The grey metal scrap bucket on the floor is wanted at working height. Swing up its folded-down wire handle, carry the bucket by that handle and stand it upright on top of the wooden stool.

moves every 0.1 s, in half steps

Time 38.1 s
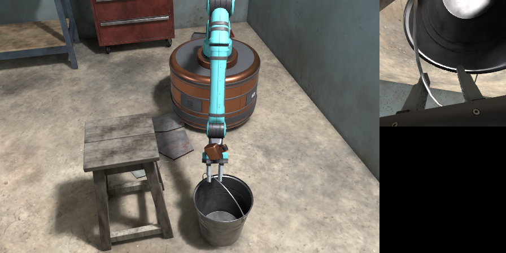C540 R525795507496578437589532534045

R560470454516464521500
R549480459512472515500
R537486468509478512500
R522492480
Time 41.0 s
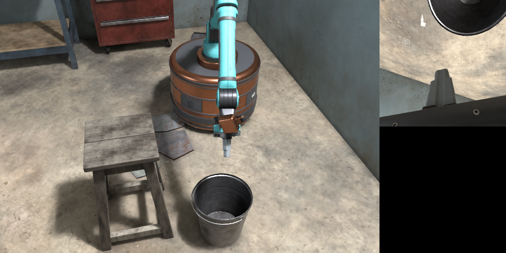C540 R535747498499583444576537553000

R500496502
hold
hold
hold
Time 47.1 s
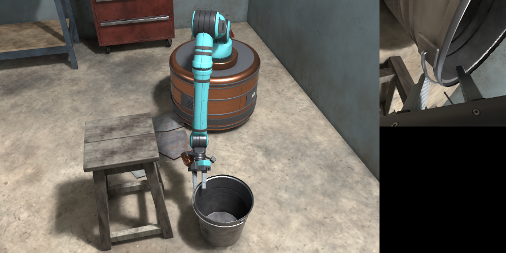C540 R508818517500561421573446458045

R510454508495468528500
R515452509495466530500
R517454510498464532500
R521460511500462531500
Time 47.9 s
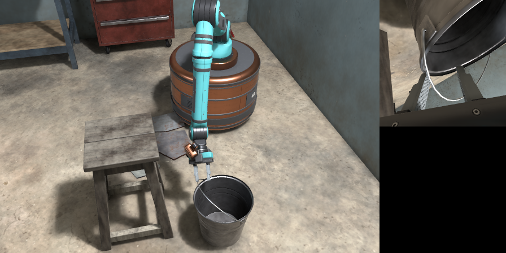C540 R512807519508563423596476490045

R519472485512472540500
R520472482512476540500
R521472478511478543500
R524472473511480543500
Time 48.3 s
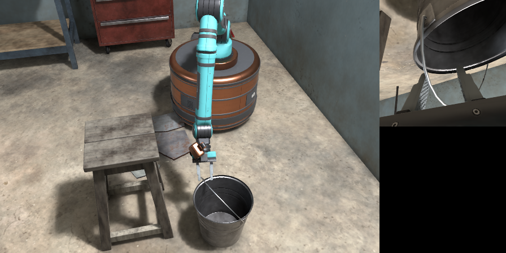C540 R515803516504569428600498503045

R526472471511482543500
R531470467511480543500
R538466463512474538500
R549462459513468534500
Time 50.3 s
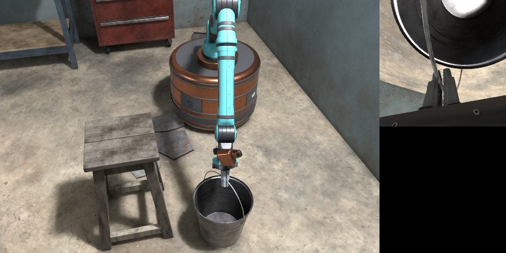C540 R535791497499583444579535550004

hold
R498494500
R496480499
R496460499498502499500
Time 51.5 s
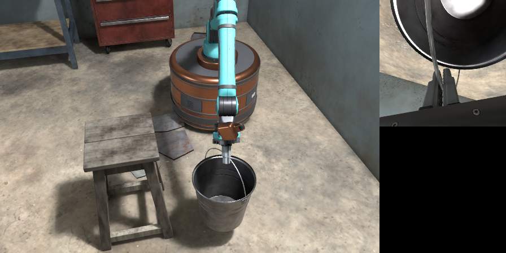C540 R535752497499583444579535550004

R499334502
R497334503
R493334504498502500500
R491336504
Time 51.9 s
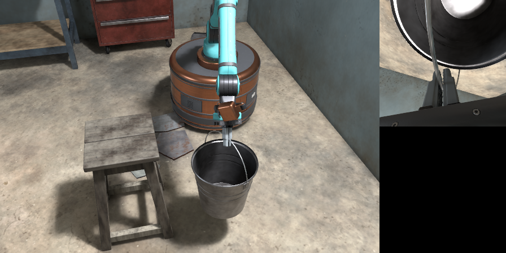C540 R534727497499583444580535549004

R485336506
R481336507498502500500
R475338508
R471338509498504500500
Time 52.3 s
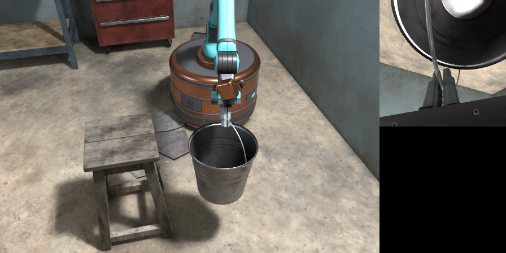C540 R531703498498583444580535549004

R465340509
R461342510498506500500
R453344512498506500500
R448346513498508499500
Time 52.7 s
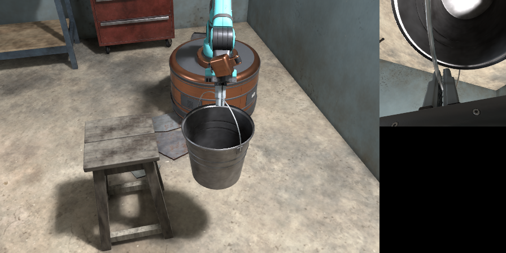C540 R524680499496583444581535546004

R436350516498508499500
R428354516498508500500
R420360518498510500500
R410368521498512500500
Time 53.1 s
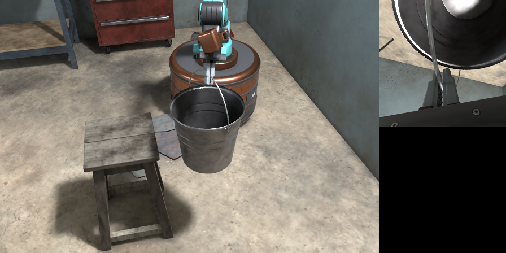C540 R513659501493583444584535542004

R399378524498514500500
R389386524498514500500
R377398527498514500500
R369412527498516500500
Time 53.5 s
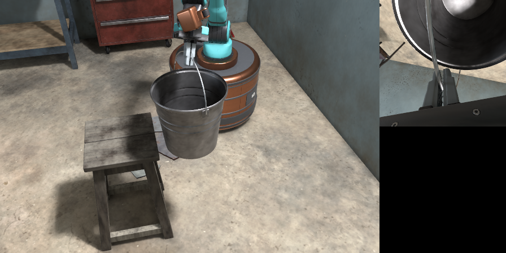C540 R495642505489583445587535536004

R363428529498516500500
R357442530498518500500
R351458532498518500500
R349472532498520500500
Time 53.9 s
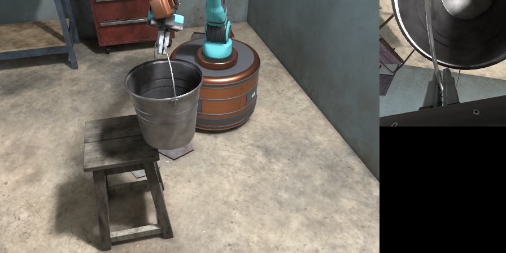C540 R472635509485583446590535527004

R349486532499520502500
R352500534499518502500
R358510532500518502500
R367518530500516500500
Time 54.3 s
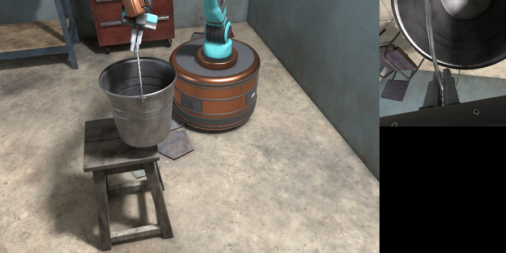C540 R449636514479582447592535518004

R381526528500514500500
R395530525500512500500
R411530523499510502500
R424528519500510502500
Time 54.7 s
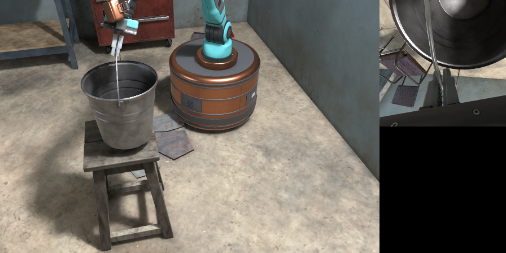C540 R432642517476582449593535512004

R438528516500508502500
R452526514500506500500
R466520511
R476512510498504500500
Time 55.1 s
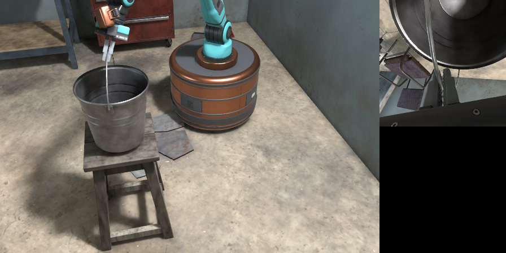C540 R424647518474582449593535509004

hold
R495496505
hold
hold
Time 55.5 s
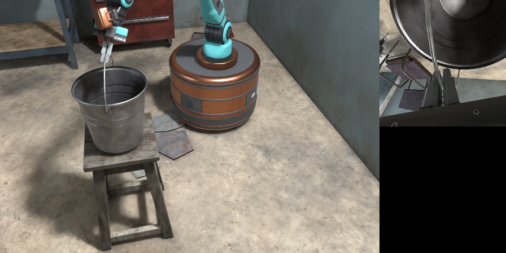C540 R423648519473582450593535508004

hold
hold
hold
hold
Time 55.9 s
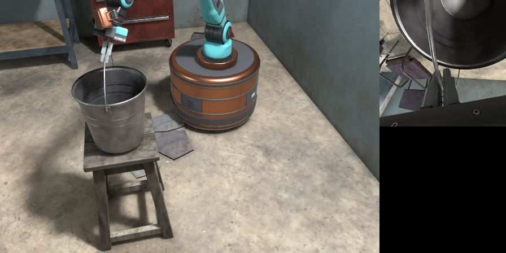C540 R423648519473582450593535508004

R503490505
hold
hold
hold
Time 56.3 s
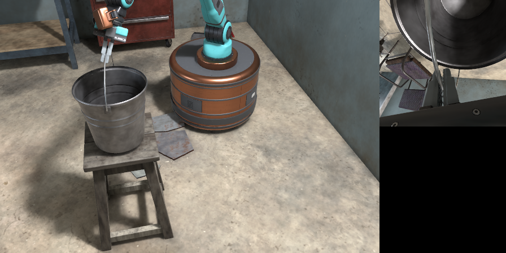C540 R423648519473582449593535508004

hold
R501502504
R503514503
R503520503
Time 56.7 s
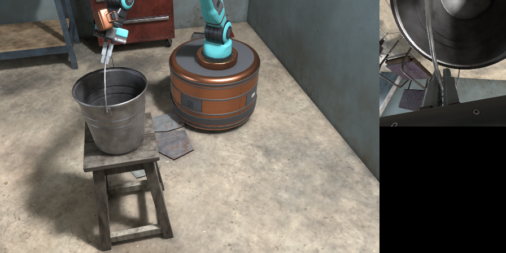C540 R423650519473582449593535508004

R503520503
R503510503502500501500
hold
R501502504
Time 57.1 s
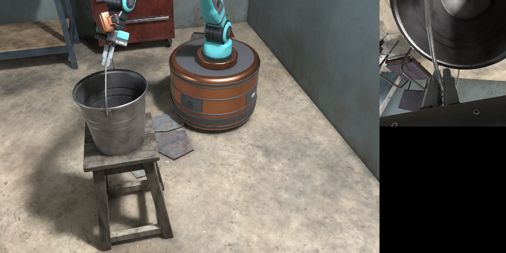C540 R424652519473582450593536508004

hold
hold
R499506504500500500540
R499504504500500500540
R501502504500500500540
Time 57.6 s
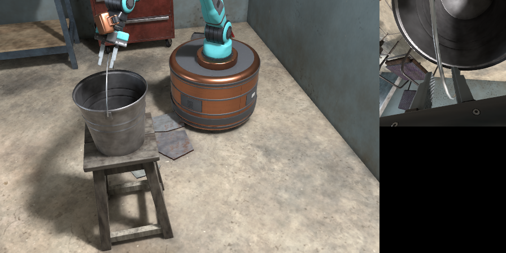C540 R423653519473582450593536508040

R503494505500500500540
R506486509500500500540
R508476516500500500540
R513458526500500500523
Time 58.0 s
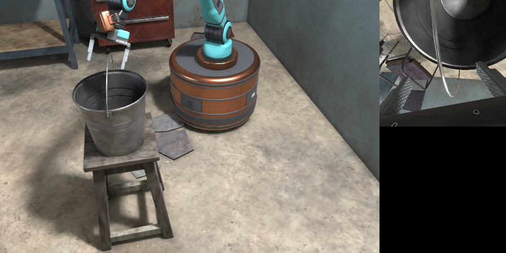C540 R424651520473582450593536508110

R520442536
R526422547
R531408556
R532402560
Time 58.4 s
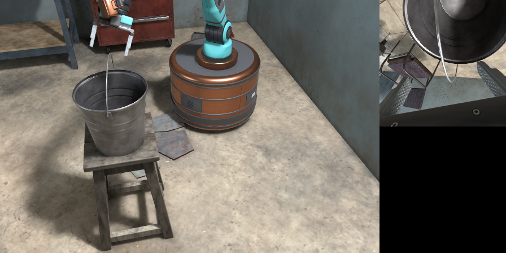C540 R428639527473582450593536508110

R531406558
R527420551
R521434540
R513458528
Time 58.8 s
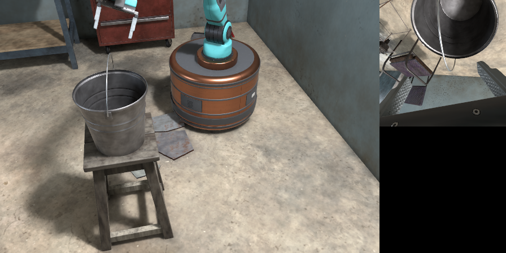C540 R432627535473582450593536508110

R508474515
hold
hold
hold
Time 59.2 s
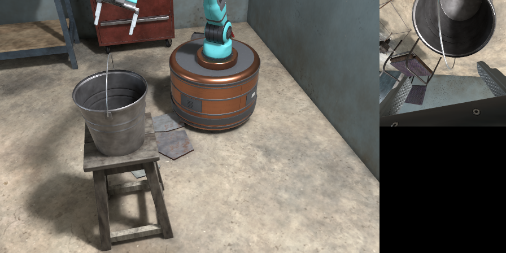C540 R432626535473582450593536508110

hold
hold
hold
hold
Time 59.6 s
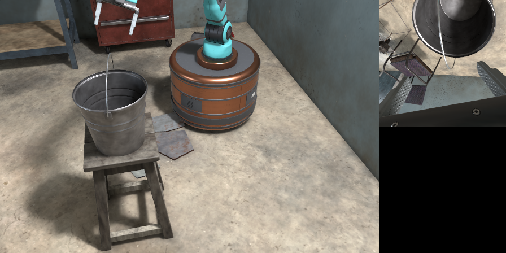C540 R432626535473582450593536508110

hold
hold
hold
hold
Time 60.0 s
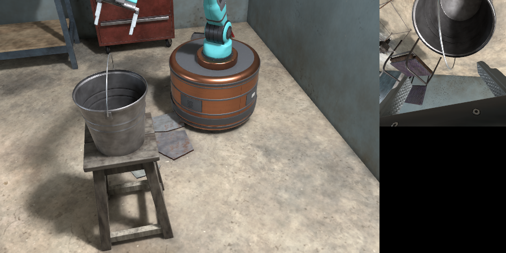C540 R432626535473582450593536508110

done
